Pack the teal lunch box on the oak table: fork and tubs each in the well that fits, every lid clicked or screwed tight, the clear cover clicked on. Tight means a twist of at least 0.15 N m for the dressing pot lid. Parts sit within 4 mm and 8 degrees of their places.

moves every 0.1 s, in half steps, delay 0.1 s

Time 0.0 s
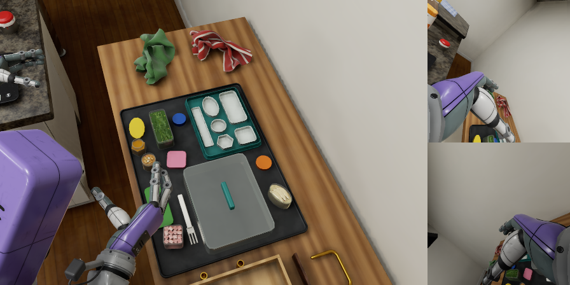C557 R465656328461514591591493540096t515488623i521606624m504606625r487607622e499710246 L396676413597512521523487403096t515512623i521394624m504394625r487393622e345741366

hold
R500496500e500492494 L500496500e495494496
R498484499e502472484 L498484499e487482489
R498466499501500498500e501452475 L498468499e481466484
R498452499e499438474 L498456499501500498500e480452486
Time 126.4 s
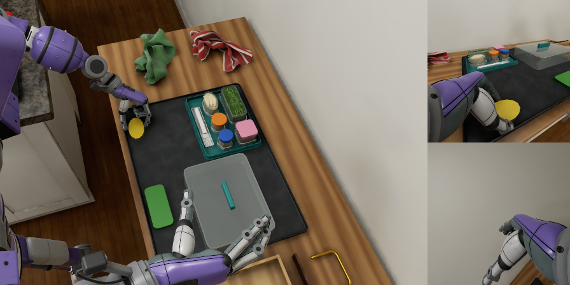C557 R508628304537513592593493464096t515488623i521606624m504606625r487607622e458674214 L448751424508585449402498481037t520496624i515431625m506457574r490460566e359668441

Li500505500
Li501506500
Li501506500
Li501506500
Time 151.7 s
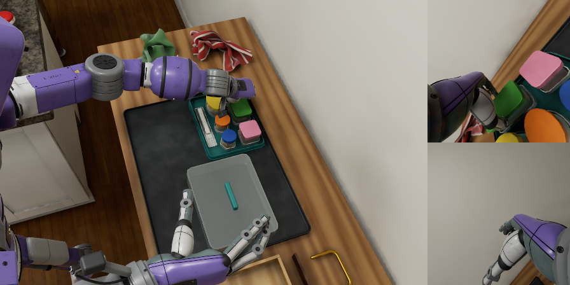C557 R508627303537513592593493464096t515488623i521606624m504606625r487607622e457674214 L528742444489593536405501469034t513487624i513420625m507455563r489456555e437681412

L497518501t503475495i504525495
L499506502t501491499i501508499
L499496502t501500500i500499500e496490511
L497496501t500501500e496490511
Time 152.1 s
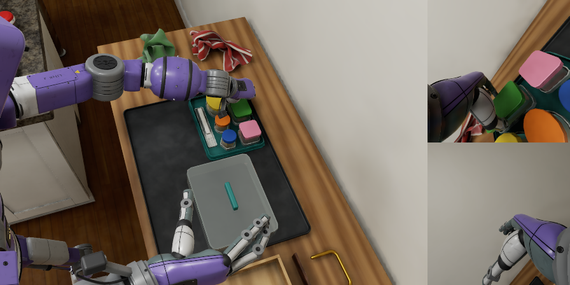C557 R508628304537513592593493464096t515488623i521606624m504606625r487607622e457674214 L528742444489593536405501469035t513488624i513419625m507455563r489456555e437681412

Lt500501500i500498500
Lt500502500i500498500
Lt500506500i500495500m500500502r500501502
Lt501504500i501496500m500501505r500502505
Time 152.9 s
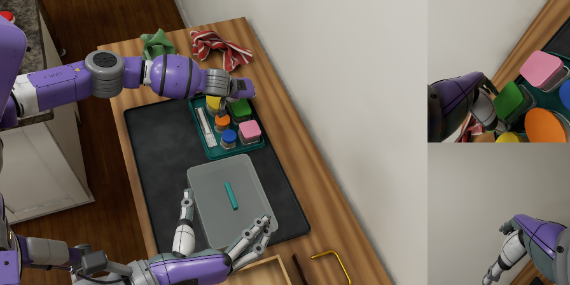C557 R508627304537513592593493464096t515488623i521606624m504606625r487607622e458674214 L527741444489593536405500469043t515493624i515414625m507456570r490460563e437680414

Lm500501503
hold
hold
L500482500
L500466500
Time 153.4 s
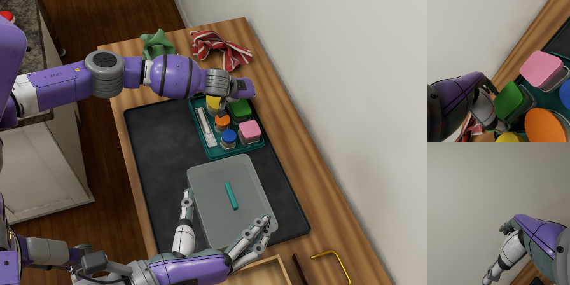C557 R508627304537513592593493464096t515488623i521606624m504606625r487607622e458674214 L527741444489593536405500469042t515492624i515414625m507457574r490459566e437680414

L502460501
L499472502
L500482500
L500494500
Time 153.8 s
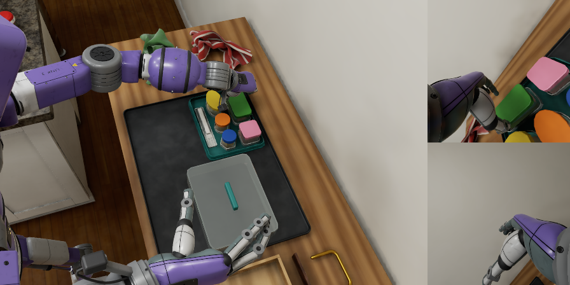C557 R508627304537513592593493464096t515488623i521606624m504606625r487607622e458674214 L528734444489593536405501469042t515492624i515414625m507457574r490459566e436677416

hold
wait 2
Lt500502501i501497501m499500505
Lt500508501i503490501m499498521
Lt500515500i505487501m498478542
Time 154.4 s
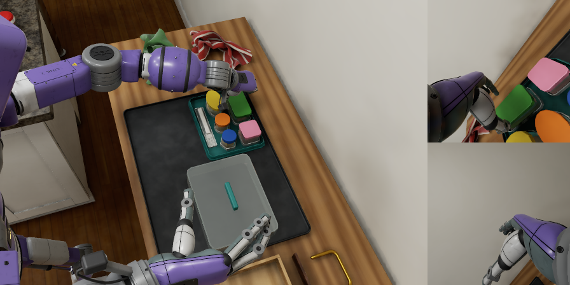C557 R508627304537513592593493464096t515488623i521606624m504606625r487607622e458674214 L528734444489593536405500469044t515494625i516412626m506457577r490459566e436677416

Lt500516498i506484498m500445544
Lt500512498i506490498m501446529
Lm502459509
Lm501482500
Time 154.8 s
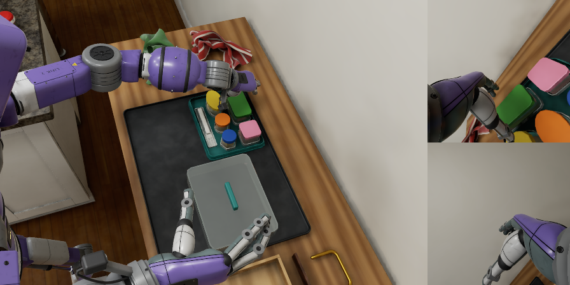C557 R508627304537513592593493464096t515488623i521606624m504606625r487607622e458674214 L528734444489593536405500469095t515511623i523397625m506406626r490459566e436677416

hold
L499500497t500498501i500503501m500503500
L498496484494500498500t500492502i500508501m500510500
L497494469491500496500t500489501i500511500m500512500
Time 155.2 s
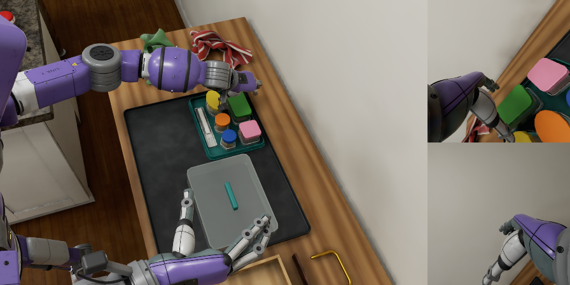C557 R508627304537513592593493464096t515488623i521606624m504606625r487607622e458674214 L527734444489593535405500469096t515511623i524398625m506397626r490459566e436677416

L496490451484500496500t500487501m500511500
L493488437481500495500i500504498m500512500
L494486429477500493500i500506499m500512500
L492488428477500493500t500497498i500511500m500512500
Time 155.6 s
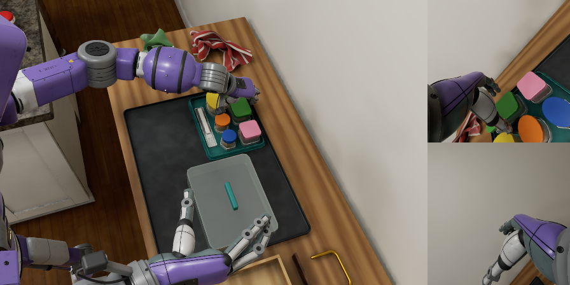C557 R508627304537513592593493464096t515488623i521606624m504606625r487607622e458674214 L526731430493597522405501469070t515497625i523409625m506415626r490459566e432677420

L492488426477500493500t500492499i500512500m500512500e486500514
L492488428477500493500t500490500i500512500m500512500e487500512
L492488426477500493500t500489500i500512500m500511500e488502508
L492488426477500493500t500489500i500512500m500506500
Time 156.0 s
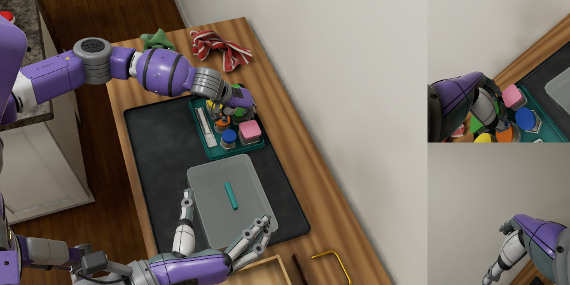C557 R508627304537513592593493464096t515488623i521606624m504606625r487607622e458674214 L525729417498600508405501469048t515489624i523423625m506428626r490459566e429678422

L492490426477500493500t500490500i500505500m500503500
L493490424477500493500t500490500i500504500
L492492426477500493500t500495499i500504499m500504499
L492492426477500493500t500499500i500502500m500501500
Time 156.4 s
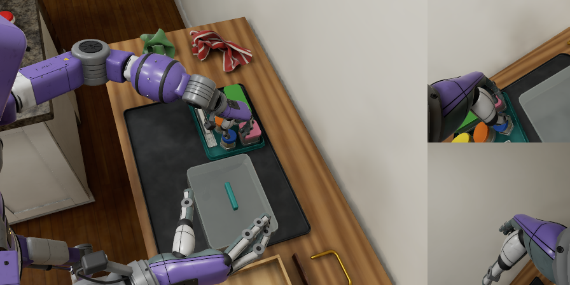C557 R508627304537513592593493464096t515488623i521606624m504606625r487607622e458674214 L523727398504599490405501469028t515476624i523433625m506433625r490459566e427680423

L492492426477500493500t500498500i500501500m500501500
L493494424477500493500t501488498i500504499m500504498r500500498
L492494426477500493500t500498500i500499500m500499500r500500501e497514497
L492496426477500493500e498514495
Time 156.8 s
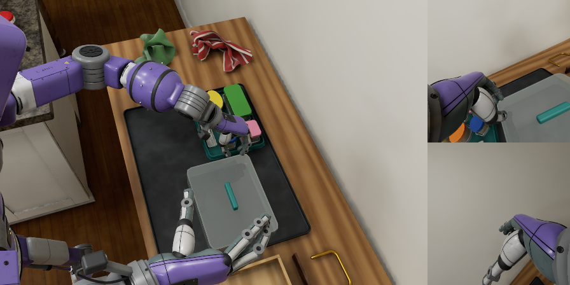C557 R508627304537513592593493464096t515488623i521606624m504606625r487607622e458674214 L522725382509596474405500468018t516469623i523436625m506436624r490459565e427684422

L492498426477500493500e498518493
L493502424475500492500
L494506429477500493500
L493510435481502493500
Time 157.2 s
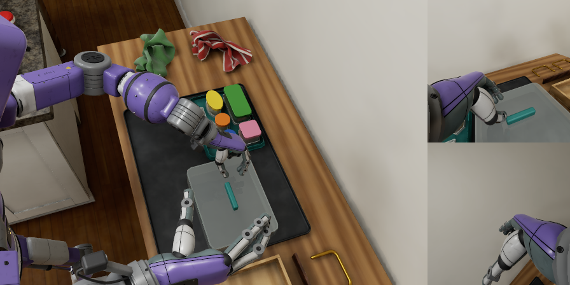C557 R508627304537513592593493464096t515488623i521606624m504606625r487607622e458674214 L520725366514590459405500468026t515474624i524433625m506433625r490459566e427689420

L494516450485502494500
L496518471491500496500
L500514485
L500506496498500499500
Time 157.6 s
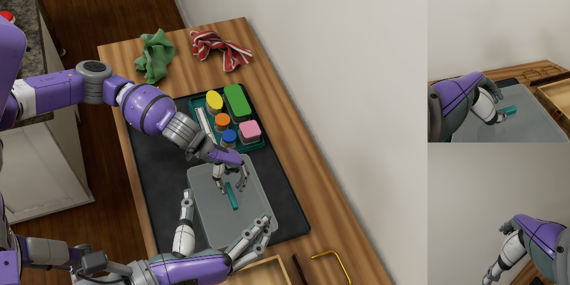C557 R508627304537513592593493464096t515488623i521606624m504606625r487607622e458674214 L520728358516586452405500469026t515474624i524433625m506433625r490459566e426693417

hold
hold
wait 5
L502506501
L502514501
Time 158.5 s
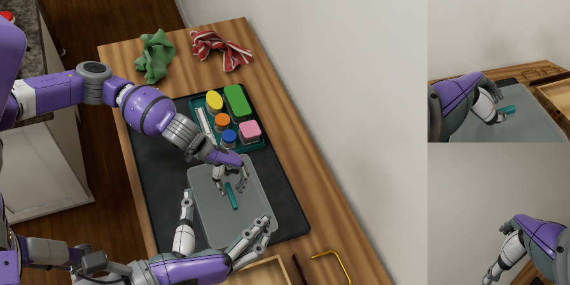C557 R508627304537513592593493464096t515488623i521606624m504606625r487607622e458674214 L520728358516586452405500469026t515474624i524433625m506433625r490459566e426693418

L503524499
L500528500
L500526500502498501500
L499524502
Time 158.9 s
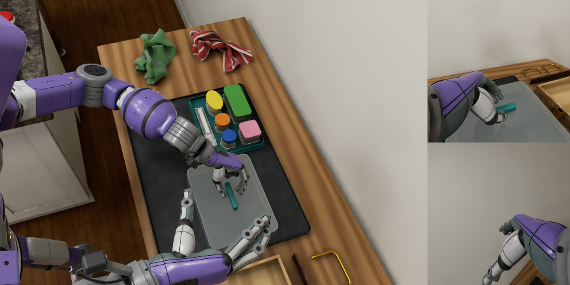C557 R508627304537513592593493464096t515488623i521606624m504606625r487607622e458674214 L520732358516586451405500469026t515474624i524433625m506433625r490459566e426695417

L500514500500500500500
hold
hold
Lt500498500i500502500m500503500
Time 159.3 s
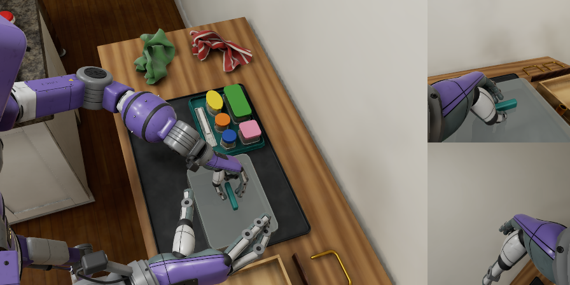C557 R508627304537513592593493464096t515488623i521606624m504606625r487607622e458674214 L520735359516586452405500469026t515474624i524433625m506433625r490459566e425697416

Lt500495500i500504500m500505500
Li500504500m500505500
Lt500496500i500505500m500505500
Lt500496500i500505500m500505500
Lt500496500i500505500m500505500
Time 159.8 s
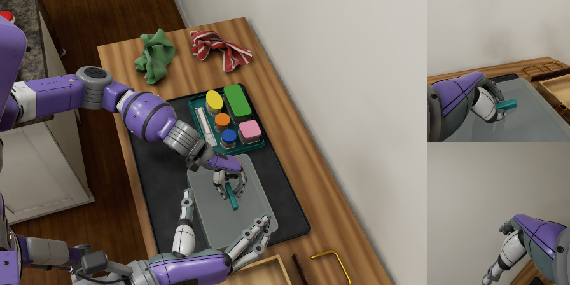C557 R508627304537513592593493464096t515488623i521606624m504606625r487607622e458674214 L520735359516586452405500469015t515469624i524438625m506439625r490459566e425697416

Lt500496500i500505500m500505500
Lt500501500i500505500m500500499
Lt500495498i500502499m500503498r500500499
Lt501488496i499504498m500506497r500500497
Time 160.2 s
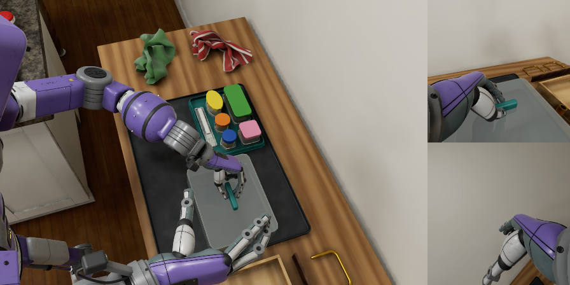C557 R508627304537513592593493464096t515488623i521606624m504606625r487607622e458674214 L520735359516586452405500469011t515468625i524442626m506441626r490459566e425697416

Lt502481494i498506497m500508497
Li498507497m499508497r500500497
Lr500500497
Lr500500497
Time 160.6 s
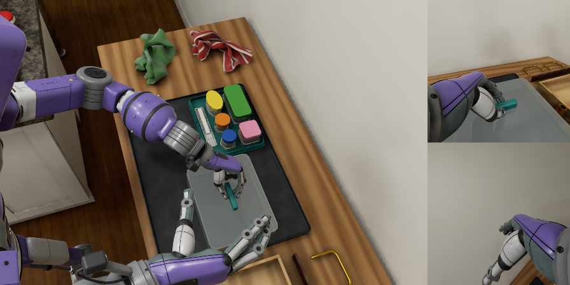C557 R508627304537513592593493464096t515488623i521606624m504606625r487607622e458674214 L520735359516586452405500469009t515466624i523442625m507442625r490459563e425697416

Lm500509496r500500497
Lr500500497
hold
L500496500r500499497
L499478502e503484508
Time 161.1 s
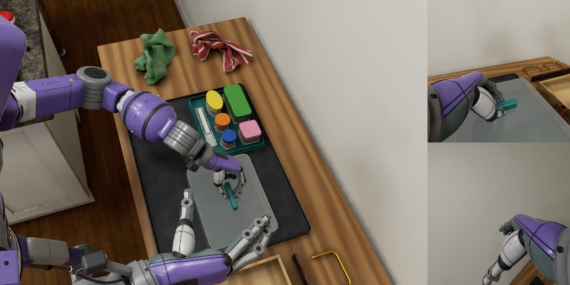C557 R508627304537513592593493464096t515488623i521606624m504606625r487607622e458674214 L520735359516586452405500469009t515466624i523442625m507442625r490459559e425697416

L500454506
L501434524r500499499
L500424545
L498428570
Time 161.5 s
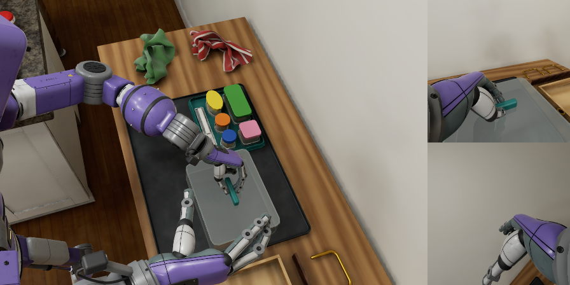C557 R508627304537513592593493464096t515488623i521606624m504606625r487607622e458674214 L520728361516586452405500468009t515466624i523442625m507442625r490458557e426693418

L496440587
L497452602
L497464606e466466536
L496478608e469472531
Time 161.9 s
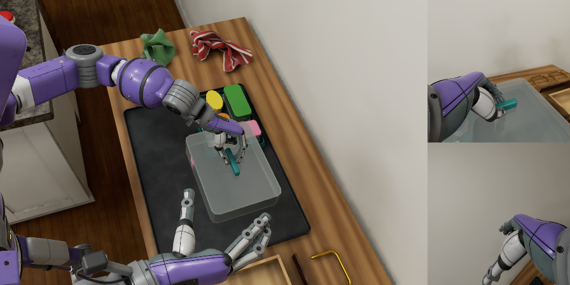C557 R508627304537513592593493464096t515488623i521606624m504606625r487607622e458674214 L519715378516586452405500468009t515466624i523442625m507442625r490458556e421685426

L497484613e470478527
L495492612e473486519
L496496610e480490514
L496504610e486492509
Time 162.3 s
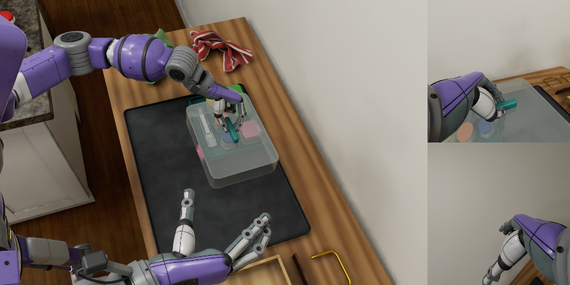C557 R508627304537513592593493464096t515488623i521606624m504606625r487607622e457674214 L519711403516586452405500469009t515466624i523442625m507442625r490458556e414680432

L496512610
L495516599502498501500
L496524587
L497530561
